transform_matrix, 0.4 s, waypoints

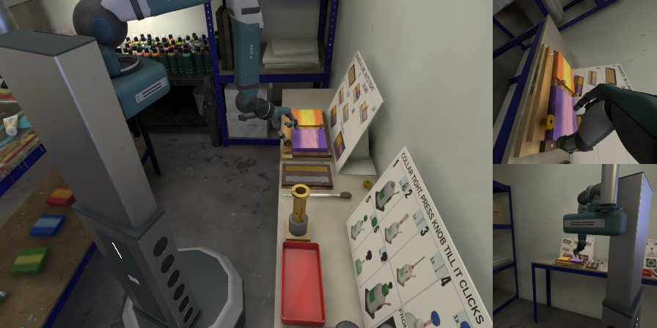R 457 -325 97, 6 -47 -88, 96 -21 17, 39, tips 15 10 124, 15 84 125, 6 43 74. Base. Camera -435 -659 735, 66 40 -64, 47 -88 -6
matrix: 0.266 0.962 0.056 0.457 0.859 -0.210 -0.467 -0.325 -0.437 0.172 -0.883 0.097; gripper: 0.039; thumb: 0.015 0.010 0.124; index: 0.015 0.084 0.125; middle: 0.006 0.043 0.074
base: 0.000 0.000 0.000

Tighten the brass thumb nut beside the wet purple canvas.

matrix: 0.502 0.855 0.126 0.456 0.828 -0.435 -0.353 -0.340 -0.247 0.282 -0.927 0.101; thumb: 0.015 0.009 0.124
